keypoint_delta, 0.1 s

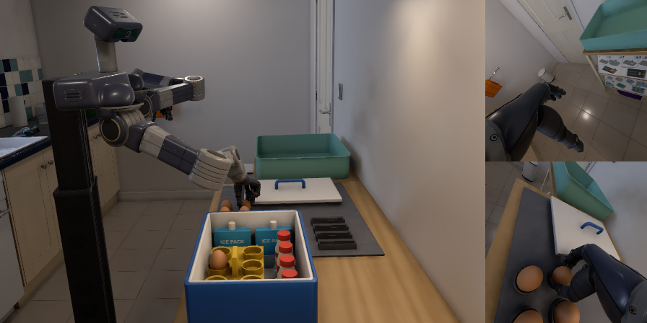R -15 568 1466, 0 100 0, 54 0 84, 35, tips 15 21 124, 24 71 126, 7 71 125, -10 40 64, -22 39 58. L -404 340 2038, 0 100 0, -58 0 -81, 96, tips 15 12 123, 21 -106 124, 4 -106 125, -13 -107 122, -28 -104 102. Base. Camera 612, -1 27 96, 100 4 0

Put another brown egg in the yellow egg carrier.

R500499500509501513492501487t501513498i500495499m499494498r500500497l501500497 L500500500 B500500500
